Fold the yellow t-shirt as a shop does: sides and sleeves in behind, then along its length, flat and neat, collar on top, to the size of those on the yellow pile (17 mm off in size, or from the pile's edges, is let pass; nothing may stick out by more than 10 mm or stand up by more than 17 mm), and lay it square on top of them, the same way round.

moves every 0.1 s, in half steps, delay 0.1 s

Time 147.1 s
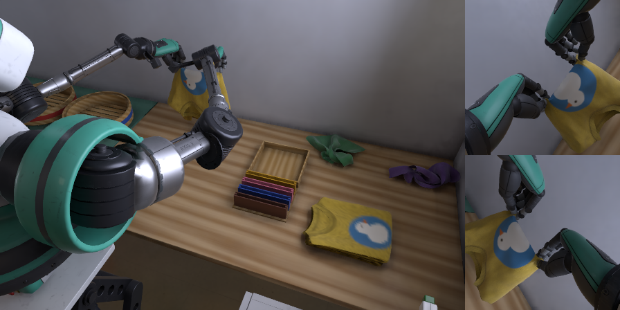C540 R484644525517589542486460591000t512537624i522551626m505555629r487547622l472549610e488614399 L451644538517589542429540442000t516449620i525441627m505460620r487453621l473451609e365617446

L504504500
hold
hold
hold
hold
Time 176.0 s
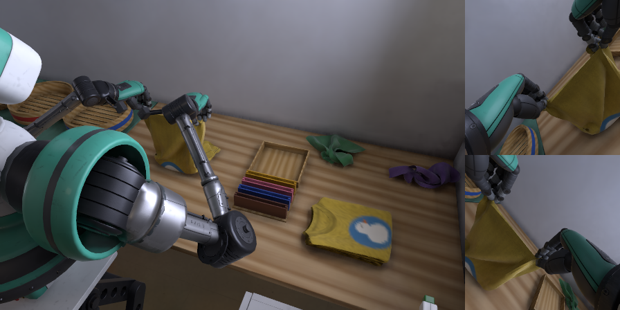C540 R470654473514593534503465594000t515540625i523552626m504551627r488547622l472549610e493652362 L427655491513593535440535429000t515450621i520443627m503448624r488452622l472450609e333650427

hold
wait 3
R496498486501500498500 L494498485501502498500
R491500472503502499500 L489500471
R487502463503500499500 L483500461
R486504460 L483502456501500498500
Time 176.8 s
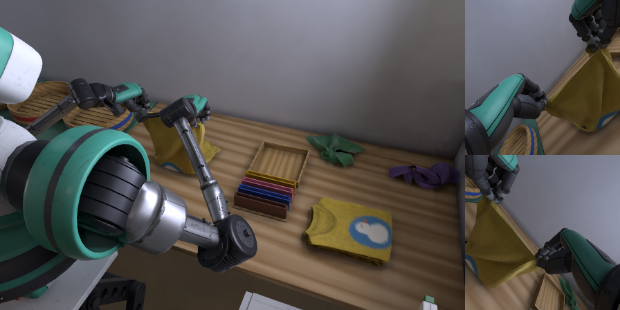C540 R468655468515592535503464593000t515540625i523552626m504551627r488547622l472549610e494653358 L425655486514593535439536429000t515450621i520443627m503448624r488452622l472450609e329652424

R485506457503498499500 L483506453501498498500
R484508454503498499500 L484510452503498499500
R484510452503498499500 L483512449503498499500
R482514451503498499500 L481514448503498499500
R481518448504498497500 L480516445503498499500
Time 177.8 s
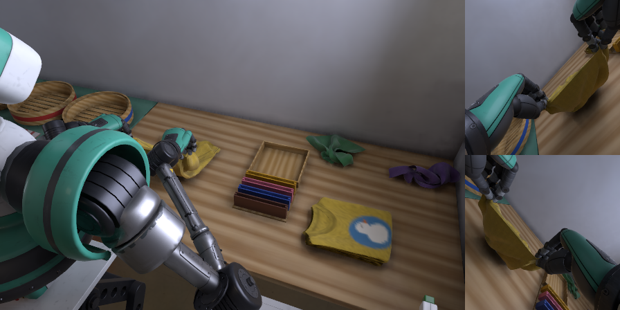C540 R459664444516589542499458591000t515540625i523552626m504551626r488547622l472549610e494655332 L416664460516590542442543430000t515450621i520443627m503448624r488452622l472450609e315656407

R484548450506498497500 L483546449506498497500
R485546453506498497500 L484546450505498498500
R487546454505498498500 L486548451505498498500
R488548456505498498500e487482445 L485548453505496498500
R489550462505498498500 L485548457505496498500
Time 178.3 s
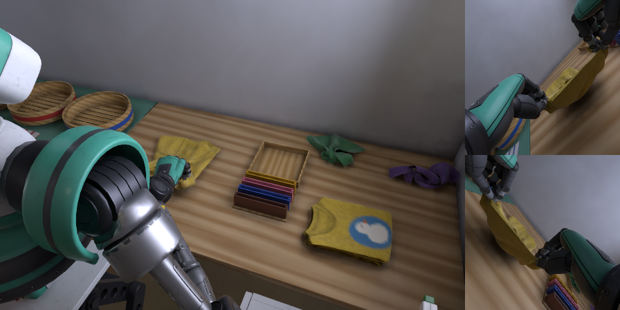C540 R455677431517586547496453588000t515540625i523552626m504551626r488547622l472549610e491651314 L412677446517587547444548432000t515450621i520443627m503448624r488452622l472450609e306655393

R490550465505496498500 L486548460505496498500
R491550467505498498500 L487550463505496498500e488494468
R490548469504498497500 L489548466504496497500
R492546473504500497500 L492546470504498497500
R494544474504500497500 L491544475
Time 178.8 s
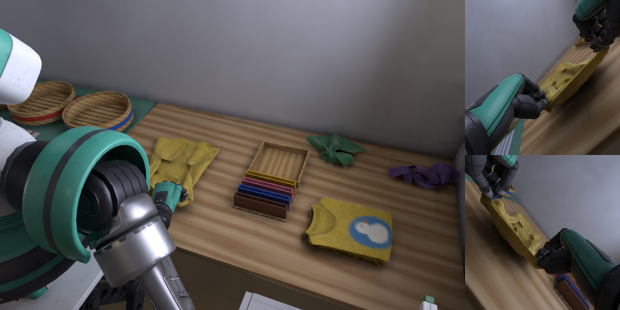C540 R453690422517584552493449585000t515540625i523552626m504551626r488547622l472549610e485648302 L408690436517584551447552433000t515450621i520443627m503448624r488452622l472450609e302654382

R495542476503500499500 L494542478503500499500
R493540480503500499500 L495540481504500500500
R495536484503500499500 L494536485
R496530486503500499500e476500489 L495530488503500499500
R497518494 L498518492
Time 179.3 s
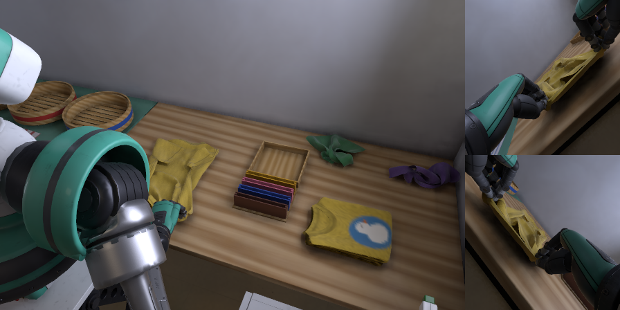C540 R451701417518582554493446584000t515540625i523552626m504551626r488547622l472549610e474648295 L407700431518582554447554435000t515450621i520443627m503448624r488452622l472450609e302653377

L499506497
R500500500
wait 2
Rt505536481
R500498500t503524488i497488494m500497496r499507501l499506501 Lt502490495i500512495m501500499r499493501l498493501
Rt501497498i499508500m499513499r499521502l498520501 L500498500t501514502i501495499m501488501r499484501l498484502
R502498501t500478500i499520500m499526501r499529501l498526500 Lt500531504i501482499m501482501r499472501l499477501
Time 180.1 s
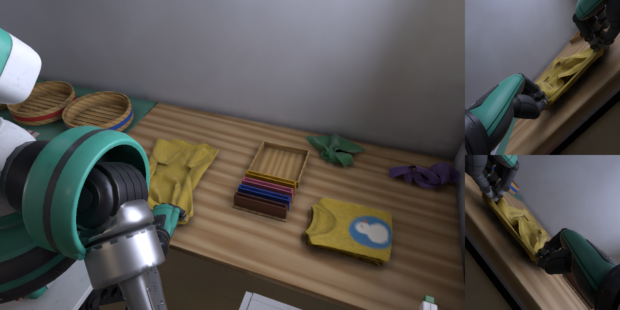C540 R451702416518582555493446584000t515540625i522553626m504552626r487549622l472550610e473648294 L407702430518582554447555435000t515450621i520443627m503447624r487450622l472449609e302653377

Rt501473501i500523499m500522500r500519499l501521499 Lt500535504i500481499m501479500r501481499l502479499
R500498500t500479501m500514499r501507498 Lm500485500
Rt500492500m500504499r501504498l502505499 Lt500508500i500495500m500493500r501495499l501493499
Rt500499500m500501500
hold
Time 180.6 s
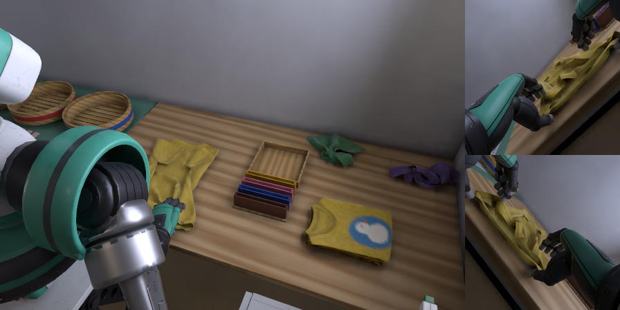C540 R451702416518582555493446584046t515516625i521577625m504577625r487574622l472578610e473648294 L407702430518582554448555435046t515485624i521423626m504423625r488425622l472422610e302653377

Rr500501500 Lt500499500
L500498500
R500498500 L500496500
R500496500 L500496500
R500494500 L500496500
R500492500 L500494500
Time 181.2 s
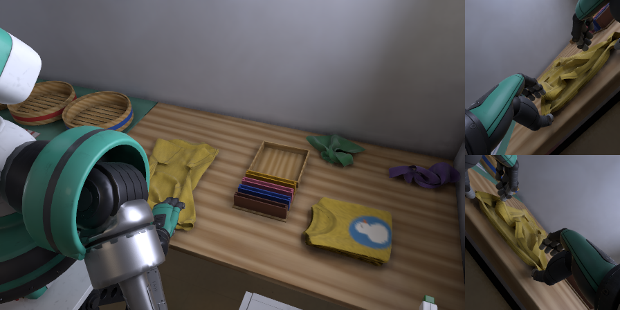C540 R451701416518582555493446584046t515516625i521577625m504577625r487578621l473579609e474648294 L407701430518582554448555435045t515483624i521423626m504423625r488422622l472421610e302653377

R500492500 L500494500
R500494500 L499496502
R500494500 L499496502
R500494500 L500494500
R500494500
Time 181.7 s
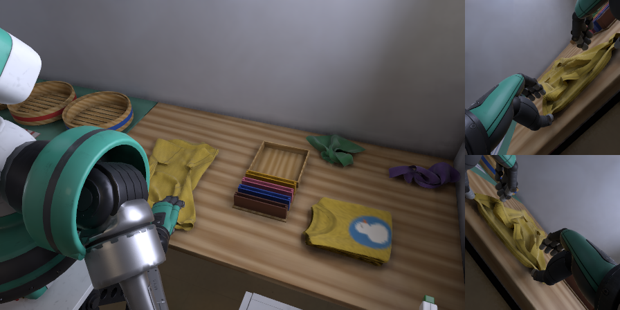C540 R451700416518582555493446584046t515516625i521577625m504577625r487578621l473579609e474647294 L406700430518582554447555435045t515483624i521423626m504423625r488422622l472421610e302653377

R500494500 L500496500
L500496500
hold
hold
R502478501497502501500t500503500i500498500m500497500r500498500l500498500 L499478502497500501500t500497500i500504500m500503500r500503500l500502500
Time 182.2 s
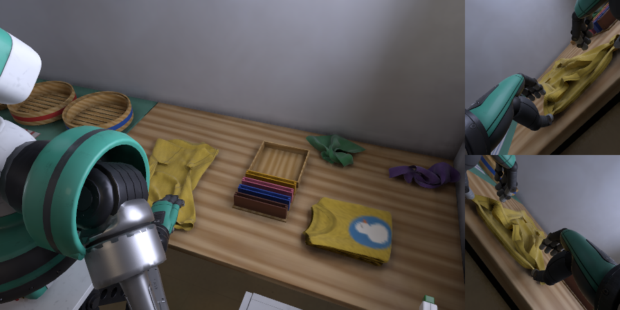C540 R451699416518582555493446584046t515516625i521577625m504577625r487578621l473579609e475647294 L406699430518582554448555435045t515483624i521423626m504423625r488422622l472421610e302653377

R502456501494504503500t500506500i500495500m500495500r500495500l500495500 L498456503492502502500t500495500i500506500m500505500r500505500l500504500
R500446500490504506500m500495500 L497446505489502503500t500495500m500505500r500505500
R499446502490504506500t500505500i500496500m500495500r500495500l500495500 L496446507491502504500t500492499i500505499m500502500l500503500
R502450508490504506500t500501500i499500500m500499500r500496500 L498450512491502504500t500499500i500501500m500501500l500501500e493492526
R505456516489504503500t500509498i500496499m500498499 L501454519489502503500l501501500e498498533
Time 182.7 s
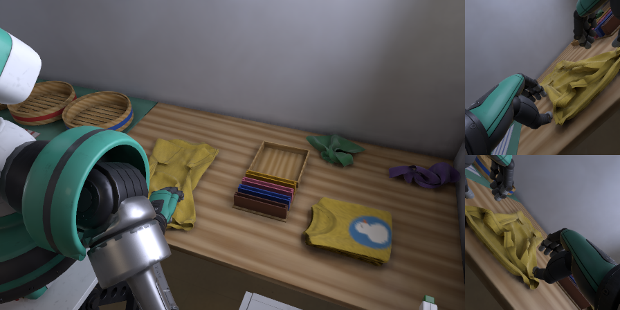C540 R451689416517585549497451587034t515522625i521572625m504571625r487572621l472574609e481645296 L406689431517586549446549432033t515477624i521429625m504428625r488428622l472425610e299651379

R511458534489504503500t500502500i500498500m500499500 L505458535489502503500
R516460553488504505500t500504499 L510460552489504503500t500501500
R523460573490504506500t501509498i500496500m500497500e525540590 L516460569489504503500
R529462587490504506500t500498500i500499500m501500500 L522462583488502505500
R533468597488504505500m500501500 L525468594488502505500
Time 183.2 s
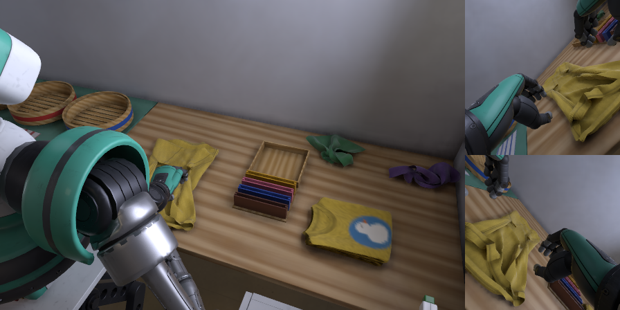C540 R454678427515591540503460591025t515529623i521569625m504569625r487570621l472572609e488652311 L408678442515591540443541429034t515478624i521429626m504429625r488428622l473426610e302652391

R533472601487504507500 L527474600488504505500
R532480598489504508500 L526480597488504505500
R530488593490504506500 L526486593489502503500
R529494587491504504500 L524494587489500503500e546494560
R529498583491502504500 L525498583491500504500e545490555
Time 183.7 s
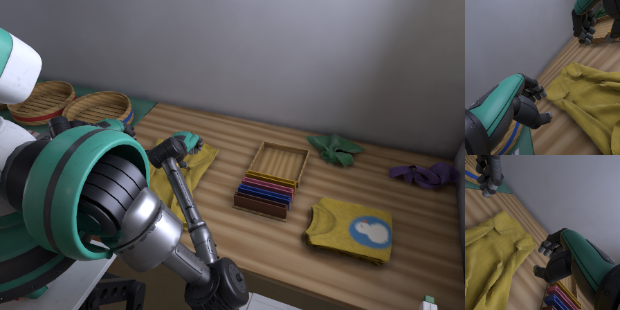C540 R463672452512595528508471595029t515525624i521569625m504570625r487570621l472572609e488659341 L414672467511595529440529426034t515478624i521429626m504429625r488428622l473426610e315654410

R528502580493500505500 L523502582492498502500e546490549
R528504580494500503500 L524506580492498502500
R528508577494502503500 L523510577492498502500
R527510575494502503500 L522510575492500502500
R525512569494502503500 L520514571494500503500
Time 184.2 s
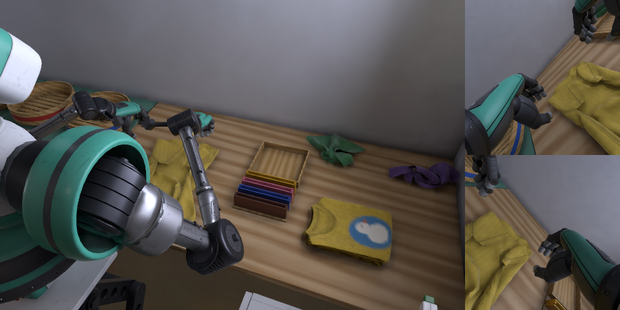C540 R470673474508598520510479597029t515525624i521569625m504570625r487570621l472572609e487656363 L420672489508598520440521423034t515478624i521429626m504429625r488428622l473426610e328652424

R525514567495502502500 L519516568494498503500
R523518561495502502500 L518520563495498502500
R523520557496502503500 L516520557496498503500
R521520548496500503500 L514520549496498503500
R517518539497500501500 L511518541496500503500
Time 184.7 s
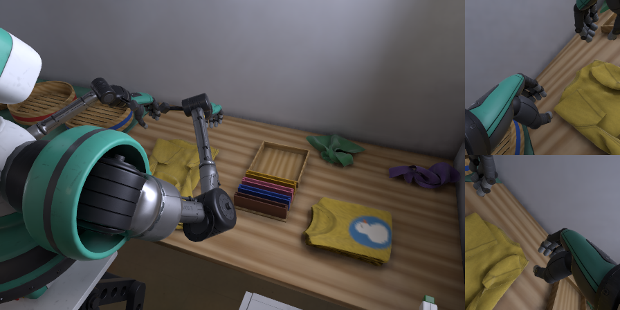C540 R476676491505599513511486598029t515525624i521569625m504570625r487570621l472572609e483650379 L425676506506599513439514422034t515478624i521429626m504429625r488428622l473426610e340647432

R510512524 L507514525
hold
hold
hold
hold
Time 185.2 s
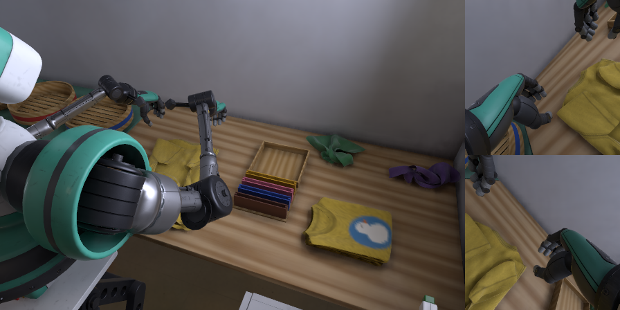C540 R478679497505599512511488599029t515525624i521569625m504570625r487570621l472572609e482647384 L427679512505599511439511421034t515478624i521429626m504429625r488428622l473426610e345645434

hold
R502502501
R502502501 L499502502
hold
hold
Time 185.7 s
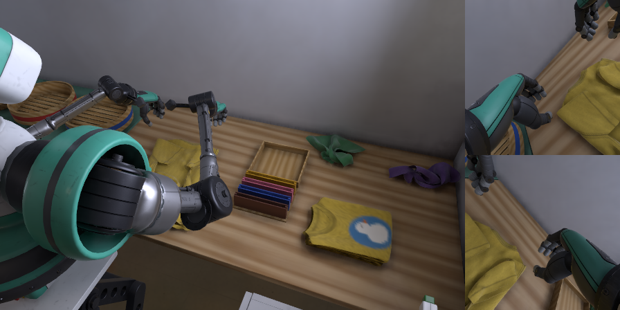C540 R479679497505599512512488599029t515525624i521569625m504570625r487570621l472572609e482647384 L427679512504599511439511421034t515478624i521429626m504429625r488428622l473426610e345645434

hold
R500510504497500501500 L503510502
R501522507 L506522506497498501500
R501530510496500503500 L507530508495498502500
R500536512496500503500 L506534510
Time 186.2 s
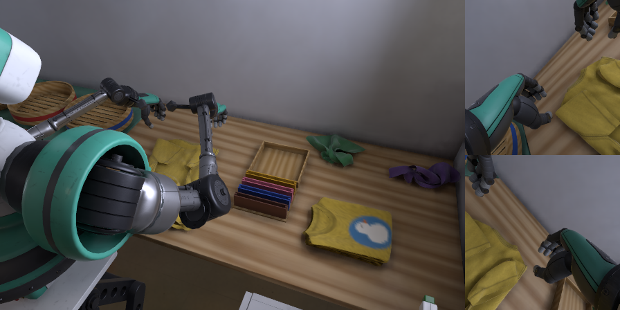C540 R479683498504599510512490599029t515525624i521569625m504570625r487570621l472572609e480647385 L428683513504600509440510421034t515478624i521429626m504429625r488428622l473426610e347645434

R499538511495500502500 L506540510496500503500
R498540508 L505542507496500503500
R499540506496500503500 L506542506495500502500
R501544503496500503500 L503542504
R502542501 L502540501
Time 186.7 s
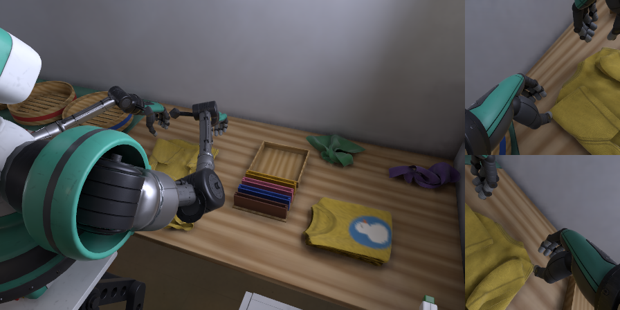C540 R479693500502600506512494599029t515525624i521569625m504570625r487570621l472572609e478645388 L429694515502600505440505420034t515478624i521429626m504429625r488428622l473426610e351645435

R500538500 L500540500500500500500
R500532500 L500534500
R500526500 L500526500
R500514500 L498514499
L500504500500500500500
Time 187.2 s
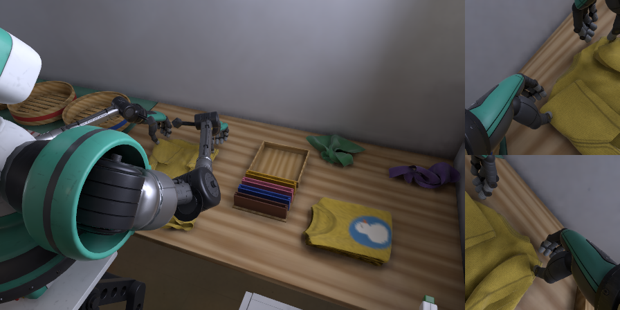C540 R479702500502600505512494599029t515525624i521569625m504570625r487570621l472572609e475645390 L429703515502600505439505421034t515478624i521429626m504429625r488428622l473426610e354646433

hold
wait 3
L500498500
R499498497 L500496500
hold
hold
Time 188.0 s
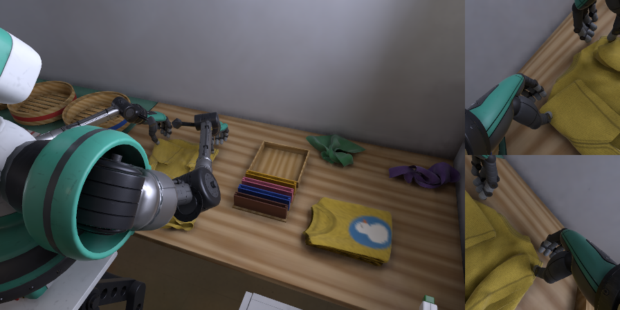C540 R479702500502600505512494599029t515525624i521569625m504570625r487570621l472572609e475646389 L429703515502600505440505421034t515478624i521429626m504429625r488428622l473426610e354646433

hold
R500500500 L500502500
R499504502 L500504500
R499506502 L501504498
R500506500 L501506498
R500506500 L500506500
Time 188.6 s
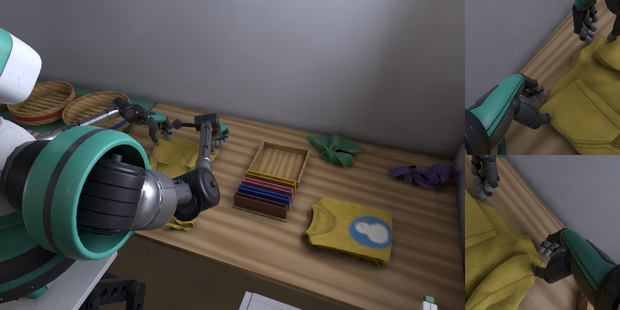C540 R479703500502600505512494599029t515525624i521569625m504570625r487570621l472572609e475646390 L429703515502600505440505421034t515478624i521429626m504429625r488428622l473426610e355646433

R500506500 L500506500
R500506500 L500504500
R500506500 L500506500
R500506500 L500506500
R500506500 L500506500
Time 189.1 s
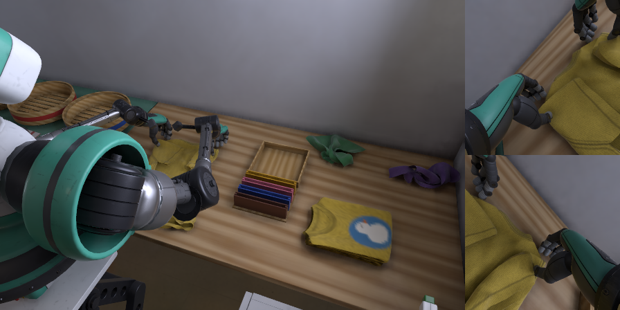C540 R479705500502600505512494599029t515525624i521569625m504570625r487570621l472572609e474645390 L429705515502600505440505421034t515478624i521429626m504429625r488428622l473426610e355646433

R500506500 L500506500
R500508500 L500506500
L500506500
R501508498
Rt501499501
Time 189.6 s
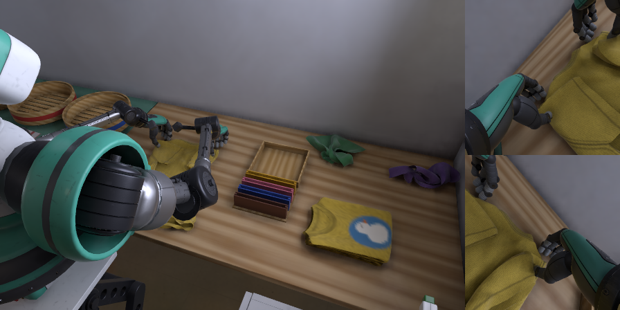C540 R479705500502600506512494599029t514525624i521569625m504570625r487570621l472572609e474645390 L429706515502600505439505421034t515478624i521429626m504429625r488428622l473426610e356646433

Rt501499501
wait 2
Rt501503500i500499500m500497500r500498500l500497500 L500506500t500498501i500504500m500503500r500503500l500501500
R501510498t501505500i500496500m500495500r500496500l500495500 L498506499t500496500i500506500m500505500r500506500l500504500
R500508496m500495500r500496500l500495500 L497508496t500495500i500506500m500505500
R501508494t501505500i500496500m500495500r500496500l500495500 L495508497t500494500i500506500m500505500r500506500l500504500
R501510494t501505500i500496500m500495500r500496500l500495500 L495508497i500506500m500505500r500506500l500505500
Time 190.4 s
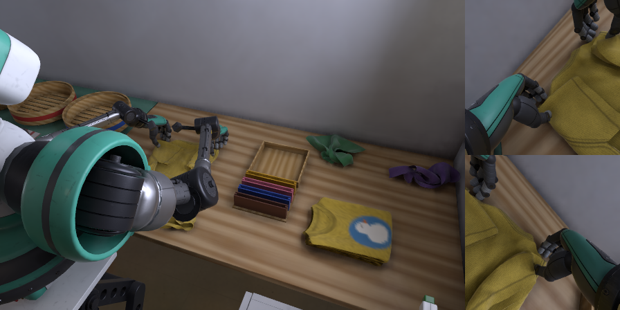C540 R478705500502600506512494599022t514528624i521565625m504565625r487566621l472567609e474646390 L429706514502600505439505421025t514475624i521435626m504434625r488433622l473429610e355646433

R501510494t500505500i500496500m500495500r500496500l500495500 L496508495t501495500i500507500m500505500r500506500l500505500
R501510494t500505500i500496500m500495500r500496500l500495500 L496508495t501495500i500507500m500505500r500506500l500505500
R501510494t501505500i500496500m500495500r500496500l500495500 L495508497t501495500i500507499m500505500r500506500l500506500
R501508494t501505500i500495500m500495500r500496500l500494500 L495508497t501495500i500508499m500505500r500506500l500506500
R501510494t501505500i500495500m500495500r500495500l500494500 L494510494t500495500i500507499m500505500r500506500l500506500
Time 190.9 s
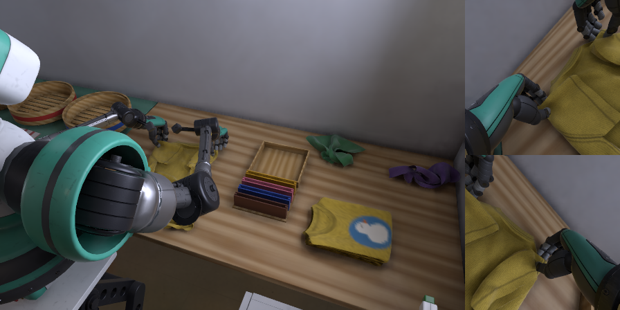C540 R478705498502600506512494599009t514534625i521560625m504557625r487559621l472559609e475647388 L428706513502600505439505421010t515468625i521445626m504441625r488443622l473438610e354647432

R501510494t501506500i500495500m500494500r500495500l500494500 L494510494t500495500i500506499m500505500r500506500l500506500
R499510493t501506500i500494500m500494500r500495500l501494500 L494508494t501495500i500506499m500505500r500506499l500506500
R502510492t500507499i500493499m500493499r500495500l501495500 L494510494t501494500m500506500r500505499l500506500
R501510494t501505499i500491498m500492498r500495500 Lt500493499i500502499m500506499l500506499
Rt500504499i499493499m501495498r500495500 Lt500497499i499504499l500505499
